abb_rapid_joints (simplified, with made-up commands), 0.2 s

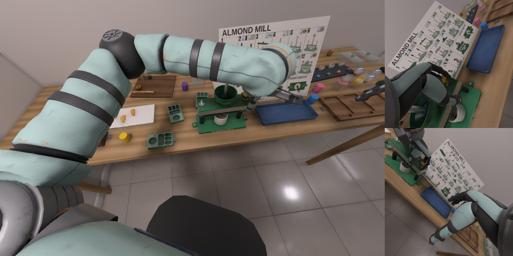R joints 97 109 -66 128 121 -70 43, 443 -296 240, 0 1 -100, 92 39 0, 81, tips 13 -10 103, 20 88 104, 5 89 105. L joints 106 32 -76 101 92 -105 123, 514 -57 145, 1 0 -100, -100 6 -1, 30, tips 13 -11 105, 16 -72 106, 5 -37 62. Torso joints 184. Base. Head 17 46. Camera 173 19 469, 51 21 -84, 29 -96 -6
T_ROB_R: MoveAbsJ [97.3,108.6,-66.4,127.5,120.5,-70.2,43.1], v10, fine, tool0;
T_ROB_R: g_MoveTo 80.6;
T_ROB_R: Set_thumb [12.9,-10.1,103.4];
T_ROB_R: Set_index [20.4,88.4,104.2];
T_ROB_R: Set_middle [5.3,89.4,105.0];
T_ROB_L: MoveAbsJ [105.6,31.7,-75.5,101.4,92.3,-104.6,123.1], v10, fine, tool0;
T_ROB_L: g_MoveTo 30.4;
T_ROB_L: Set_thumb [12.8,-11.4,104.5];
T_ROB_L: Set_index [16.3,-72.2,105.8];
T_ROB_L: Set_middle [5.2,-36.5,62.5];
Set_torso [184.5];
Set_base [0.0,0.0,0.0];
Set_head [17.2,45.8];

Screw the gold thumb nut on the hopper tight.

T_ROB_R: MoveAbsJ [97.4,108.0,-66.3,127.4,120.3,-70.6,43.8], v20, fine, tool0;
T_ROB_R: Set_thumb [13.0,-9.7,103.7];
T_ROB_R: Set_index [20.3,88.4,104.2];
T_ROB_R: Set_middle [5.4,89.4,105.0];
T_ROB_L: MoveAbsJ [104.8,34.7,-75.6,104.2,92.6,-104.7,123.4], v80, fine, tool0;
T_ROB_L: g_MoveTo 25.4;
T_ROB_L: Set_thumb [12.5,-11.0,104.5];
T_ROB_L: Set_index [13.2,-61.2,104.7];
T_ROB_L: Set_middle [5.3,-36.6,61.9];
Set_base [0.0,-0.1,0.0];
